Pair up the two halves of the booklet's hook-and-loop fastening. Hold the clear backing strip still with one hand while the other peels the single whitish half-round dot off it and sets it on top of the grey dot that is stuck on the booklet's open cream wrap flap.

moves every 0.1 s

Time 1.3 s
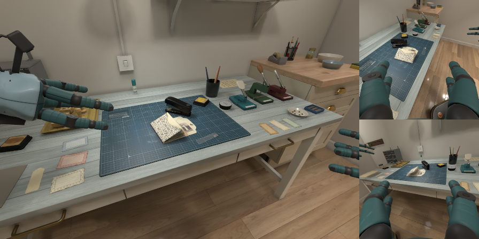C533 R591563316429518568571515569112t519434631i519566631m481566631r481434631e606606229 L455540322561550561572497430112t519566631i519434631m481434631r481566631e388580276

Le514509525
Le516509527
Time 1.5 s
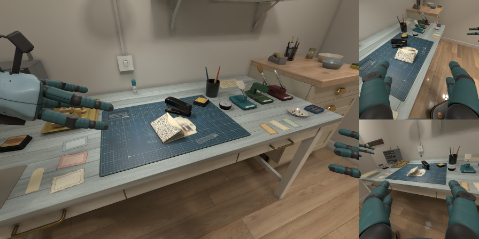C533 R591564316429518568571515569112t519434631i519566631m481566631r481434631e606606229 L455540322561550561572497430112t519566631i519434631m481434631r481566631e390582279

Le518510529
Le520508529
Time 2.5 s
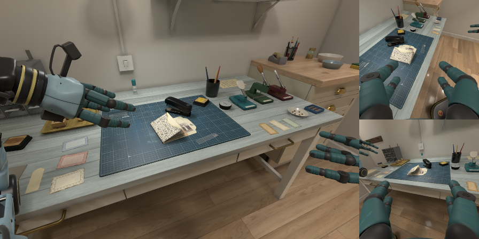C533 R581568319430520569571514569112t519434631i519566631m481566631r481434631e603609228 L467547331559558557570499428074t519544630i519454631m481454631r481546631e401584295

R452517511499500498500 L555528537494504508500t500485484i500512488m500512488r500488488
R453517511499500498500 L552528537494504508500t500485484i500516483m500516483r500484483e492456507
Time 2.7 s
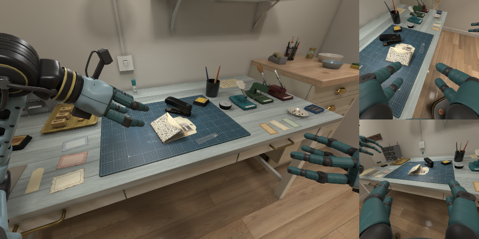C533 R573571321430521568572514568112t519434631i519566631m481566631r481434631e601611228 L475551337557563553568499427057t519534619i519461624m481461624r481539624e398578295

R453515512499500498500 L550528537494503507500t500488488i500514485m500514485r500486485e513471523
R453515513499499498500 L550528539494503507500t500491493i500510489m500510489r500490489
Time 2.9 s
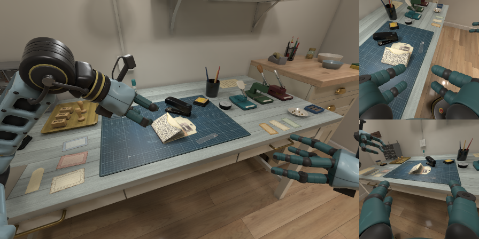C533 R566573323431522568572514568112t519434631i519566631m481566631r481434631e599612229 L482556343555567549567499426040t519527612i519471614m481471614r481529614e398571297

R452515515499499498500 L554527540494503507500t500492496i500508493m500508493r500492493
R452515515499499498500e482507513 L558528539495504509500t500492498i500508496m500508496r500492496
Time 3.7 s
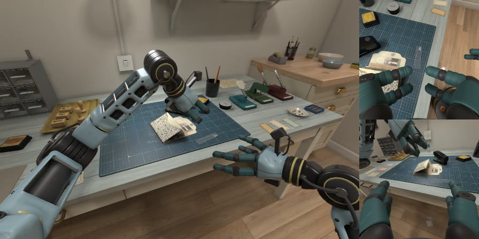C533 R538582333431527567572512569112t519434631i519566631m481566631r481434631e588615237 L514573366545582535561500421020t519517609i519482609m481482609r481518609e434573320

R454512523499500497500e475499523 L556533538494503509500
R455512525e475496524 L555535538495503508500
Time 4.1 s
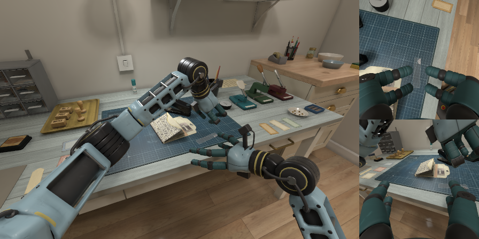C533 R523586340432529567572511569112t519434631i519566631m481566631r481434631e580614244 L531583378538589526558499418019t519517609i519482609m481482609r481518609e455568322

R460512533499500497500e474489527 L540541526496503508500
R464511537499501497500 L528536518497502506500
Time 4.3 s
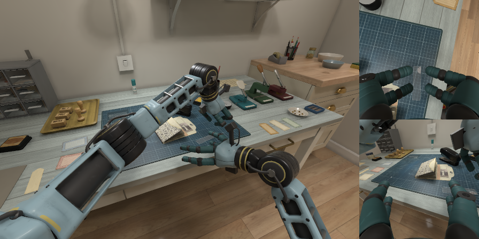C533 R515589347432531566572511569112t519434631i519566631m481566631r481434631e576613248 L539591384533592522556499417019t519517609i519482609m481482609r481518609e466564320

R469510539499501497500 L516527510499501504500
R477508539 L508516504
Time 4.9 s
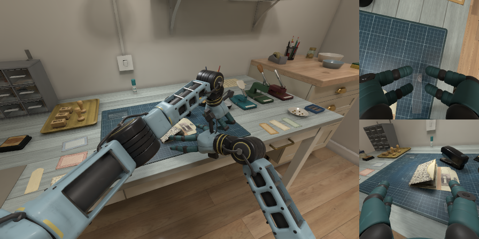C534 R507592361433534566572510568112t519434631i519566631m481566631r481434631e568605259 L542597386531593521556500417019t519517609i519482609m481482609r481518609e475562318

hold
hold
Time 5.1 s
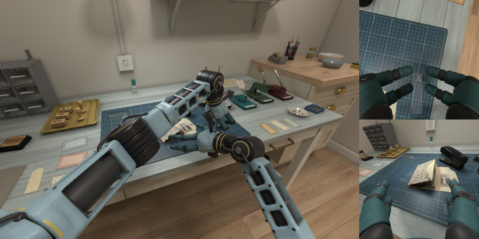C533 R507592362433534566573510568112t519434631i519566631m481566631r481434631e568604260 L542597386531593521556500417019t519517609i519482609m481482609r481518609e475562318

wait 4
L500499497
hold
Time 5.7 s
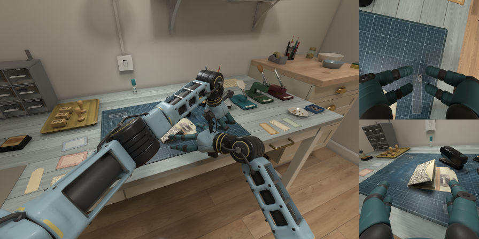C533 R507592362433534567573510568112t519434631i519566631m481566631r481434631e568604260 L542597386531593521556500417019t519517609i519482609m481482609r481518609e475562318

hold
L499499498
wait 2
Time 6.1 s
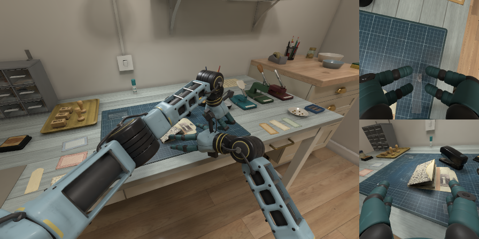C533 R507592362433534567573510568112t519434631i519566631m481566631r481434631e568604260 L542597386531593521556500417019t519517609i519482609m481482609r481518609e475562318

hold
R501502499 L500502498
R502506499 L501505498
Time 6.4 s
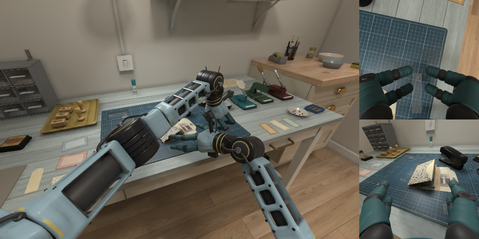C533 R507592362433534567573510568112t519434631i519566631m481566631r481434631e568604260 L542597386531593521556500417019t519517609i519482609m481482609r481518609e475562318

R503511499500499500500 L501510499500501500500
R503515499 L501514499
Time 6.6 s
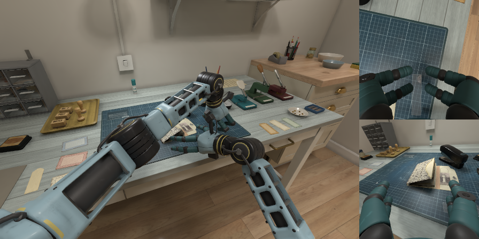C533 R508594362433534566573510568112t519434631i519566631m481566631r481434631e568605259 L542599386531593521555500417019t519517609i519482609m481482609r481518609e475563318

R502515499 L501517499
R502514499 L501518498
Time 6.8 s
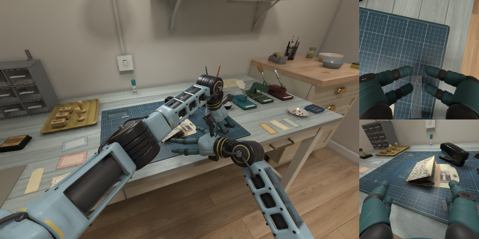C533 R508596362433534566572510568112t519434631i519566631m481566631r481434631e568605259 L542601386531593521555500416019t519517609i519482609m481482609r481518609e475564318

R501511499 L501517498
R501509499 L501514498
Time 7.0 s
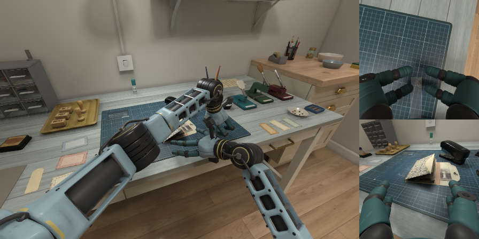C533 R508598362433534566572510568112t519434631i519566631m481566631r481434631e568606258 L542604386531593521555500416019t519517609i519482609m481482609r481518609e475565318

R500506499 L500511499
R500504499e496501499 L500509499
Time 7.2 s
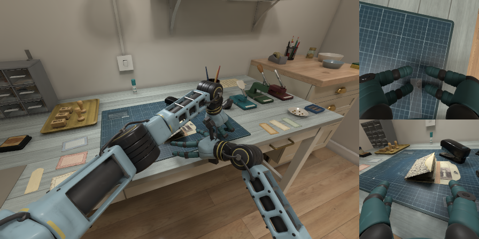C533 R508600362433534566572510568112t519434631i519566631m481566631r481434631e568606258 L542606386531593521555500416019t519517609i519482609m481482609r481518609e475566317

Re496501500 L500507498
L500505498
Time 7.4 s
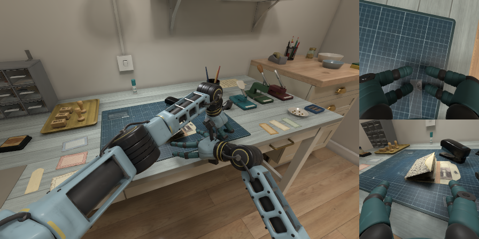C533 R509600363433534566572510568112t519434631i519566631m481566631r481434631e568607257 L543607386532593521555500416019t519517609i519482609m481482609r481518609e475567317

hold
R500500499499500500500
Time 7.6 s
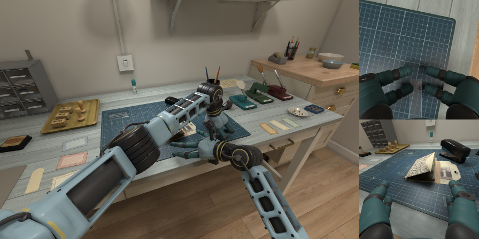C533 R509600363433534566572509569112t519434631i519566631m481566631r481434631e567607258 L543607386531593521555500416019t519517609i519482609m481482609r481518609e475567318

hold
hold
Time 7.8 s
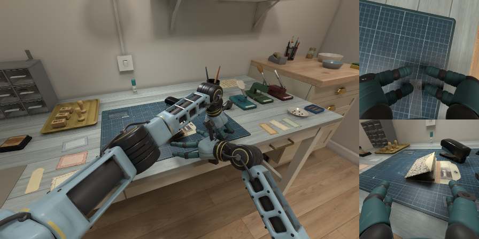C533 R509600363433534566572510569112t519434631i519566631m481566631r481434631e567607258 L543607386531593521555500416019t519517609i519482609m481482609r481518609e475567318

hold
Lt500495500i500505500m500504501r500495500
L499500499
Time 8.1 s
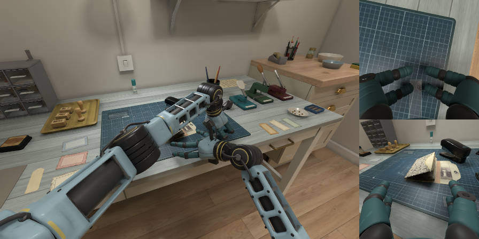C533 R509600363433534566572510569112t519434631i519566631m481566631r481434631e567607258 L543607386531593521555500416017t519516609i519483609m481483609r481517609e475567318

Lt500495500i500505500m500504501r500495500
Lt500495500i500505500m500504501r500495500
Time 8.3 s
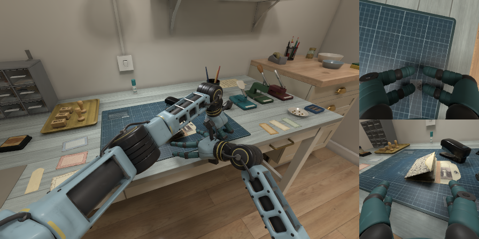C533 R509600363433534566572510569112t519434631i519566631m481566631r481434631e567607258 L543607386531593521555500416010t519513609i519486609m481486609r481514609e475567318

L500500499500500500500t500495500i500505500m500504501r500495500
Lt500495500i500505500m500505501r500495500
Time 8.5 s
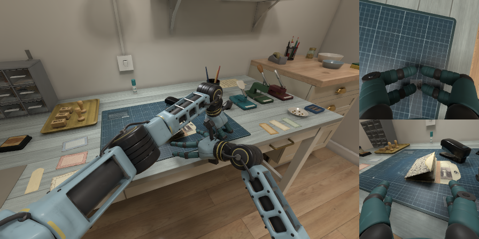C533 R509600363433534566572510568112t519434631i519566631m481566631r481434631e567607258 L542607386531593521555500416004t519509609i519489609m481489609r481511609e475567318

Lt500495500i500505500m500505501r500495500
Lt500496500i500505500m500505501r500500501
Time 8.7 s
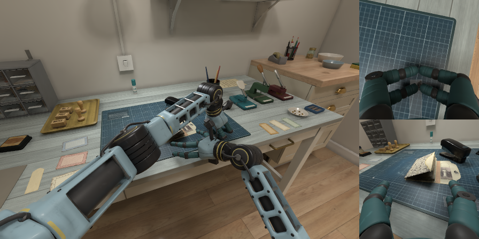C533 R509600363433534566572510569112t519434631i519566631m481566631r481434631e567607258 L543607386531593520555500416000t519507609i519492609m481491609r481509609e475567318

Lt500500499i500501500m500501500r500499500
Lt500499498i500502497m500501498r500497497
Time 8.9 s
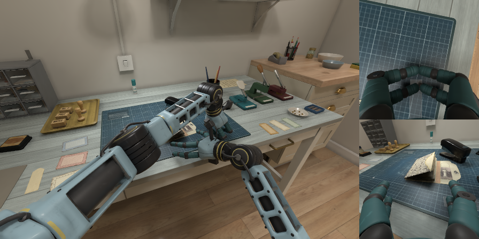C533 R509600363433534566572510569112t519434631i519566631m481566631r481434631e567607258 L543607386531593520555500416000t519506609i519493610m481493609r481509610e476567317

Li500502497m500501498
Lt500499499r500497498
hold
L499498499
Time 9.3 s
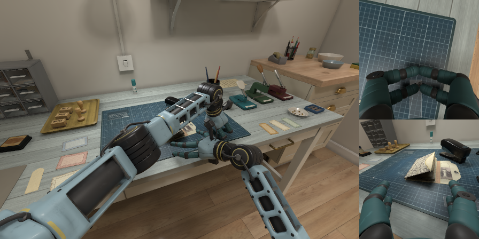C533 R509600363433534566572510569112t519434631i519566631m481566631r481434631e567607258 L543607386531593520555500416000t519506608i519493609m481492609r481509609e475567317

L499497499
L499495499
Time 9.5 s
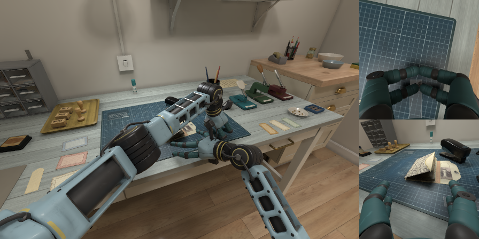C533 R508600363433534566572510569112t519434631i519566631m481566631r481434631e567607258 L542607386531593520555500416000t519506608i519493609m481492609r481509609e475567317

L500493498
Rm500501500 L500492498
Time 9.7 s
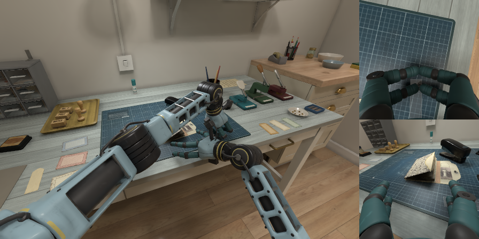C533 R508600363433534566572510568112t519434631i519566631m481566631r481434631e567607258 L542606386531593521555500416000t519506608i519493609m481492609r481509609e475566317

L500491498
hold
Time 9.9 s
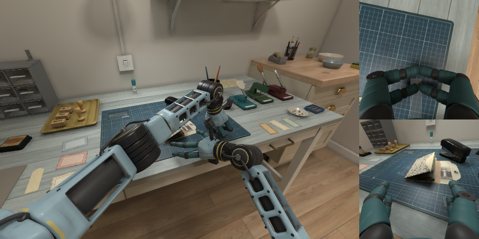C533 R508600363433534566572510568112t519434631i519566631m481566631r481434631e567607258 L543605386531593521555500416000t519506608i519493609m481492609r481509609e475566318

hold
hold
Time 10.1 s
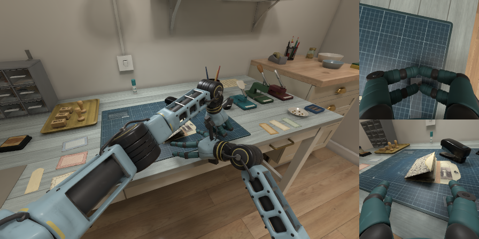C533 R508600363433534566572510568112t519434631i519566631m481566631r481434631e567607258 L543605386531593521555500416000t519506608i519493609m481492609r481509609e475565318

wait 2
R500498499m500500499 L497496501500497500500
R501494499 L494493504501493499500
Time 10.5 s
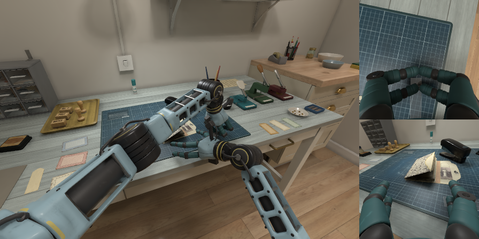C533 R508600363433534566572510568112t519434631i519566631m481566631r481434631e567607258 L543604386531593521555500417000t519506608i519493609m481492609r481509609e475565318

R504489496500500500500 L488490508501487498500
R508485491 L483488512502482498500
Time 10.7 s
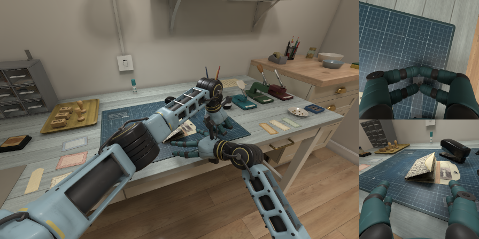C533 R509599362433535566572510568112t519434631i519566631m481566631r481434631e568606258 L541603387531592523560500420000t519506608i519493609m481492609r481509609e474565318

R515484483 L478488516502479498500
R523484475m500500501 L474488519503477498500
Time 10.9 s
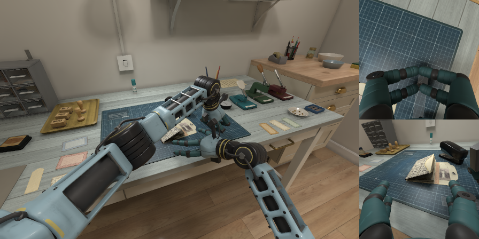C534 R510596360433535566572510568112t519434631i519566631m481566630r481434631e570607257 L538601390529592527568500426000t519506608i519493609m481492609r481509609e472565319

R529485470 L472490521503477498500
R532486467e522512480 L470491523503477498500
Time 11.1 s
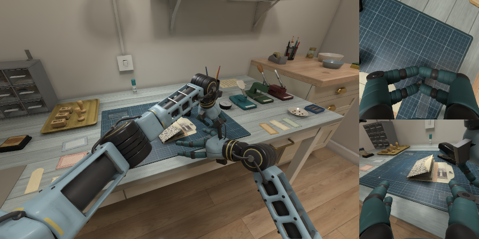C533 R515594356433535566573510568112t519434631i519566631m481566631r481434631e573608255 L534600393527591532576500435000t519506608i519493609m481492609r481509609e469565320

R532486466 L470493523504477498500
R533487465 L469495523504477498500
